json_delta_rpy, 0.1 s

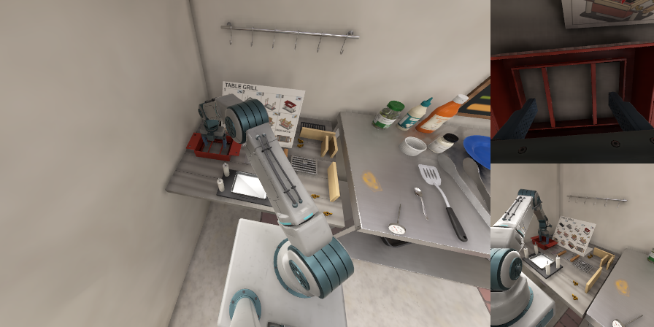R 552 436 40, -1 1 -100, 1 -100 -1, 95. Base. Camera -6 164 717, 56 11 -82, 19 -98 0

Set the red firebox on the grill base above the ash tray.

{"arm": {"position": {"x": -0.6, "y": 0.6, "z": -6.1}}}
